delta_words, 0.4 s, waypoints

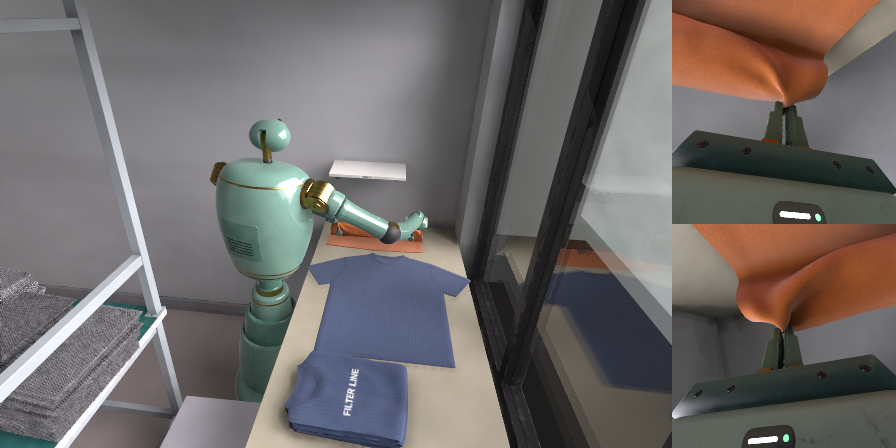R 406 959 1808, 11 55 83, -99 -1 14, 4. L 23 961 1864, 11 56 82, -99 0 13, 6. Base. Camera 1877, 0 47 88, 100 -1 0

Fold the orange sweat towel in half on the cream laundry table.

R right 3 up 50 away 28 tipaway 9 tipright 2 close 4 L right 2 up 50 away 25 tipaway 9 tipright 1 open 1 B500500500
